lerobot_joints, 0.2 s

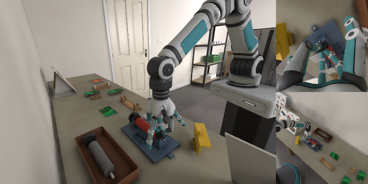R joints -13 32 94 0 54 82, 612 135 86, -2 0 -100, 36 -93 -1, 8, tips 0 -13 145, 90 -29 145, 6 10 145, -7 10 145, -100 -33 140. Torso joints 606. Base. Camera 794 523 421, -23 -90 -36, -96 26 -6
{"j1.pos": -13.5, "j2.pos": 32.5, "j3.pos": 94.3, "j4.pos": 0.5, "j5.pos": 54.1, "j6.pos": 82.3, "grip.pos": 5, "thumb_x.pos": 0.0, "thumb_y.pos": -13.3, "thumb_z.pos": 145.0, "index_x.pos": 89.6, "index_y.pos": -29.4, "index_z.pos": 144.9, "middle_x.pos": 6.1, "middle_y.pos": 10.1, "middle_z.pos": 144.9, "ring_x.pos": -6.5, "ring_y.pos": 9.6, "ring_z.pos": 145.4, "little_x.pos": -100.2, "little_y.pos": -32.8, "little_z.pos": 139.8, "t1.pos": 605.9, "forward.pos": 0.0, "left.pos": 0.0, "turn_left.pos": 0.0}

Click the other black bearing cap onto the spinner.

{"j1.pos": -13.5, "j2.pos": 32.1, "j3.pos": 94.5, "j4.pos": 0.4, "j5.pos": 54.1, "j6.pos": 82.4, "grip.pos": 3, "thumb_x.pos": 0.0, "thumb_y.pos": 4.7, "thumb_z.pos": 133.0, "index_x.pos": 89.9, "index_y.pos": -29.3, "index_z.pos": 145.0, "middle_x.pos": 0.1, "middle_y.pos": -2.9, "middle_z.pos": 135.9, "ring_x.pos": 0.4, "ring_y.pos": -5.4, "ring_z.pos": 135.4, "little_x.pos": -100.4, "little_y.pos": -32.7, "little_z.pos": 139.7, "t1.pos": 606.5, "forward.pos": -0.1, "left.pos": 0.1, "turn_left.pos": 0.0}
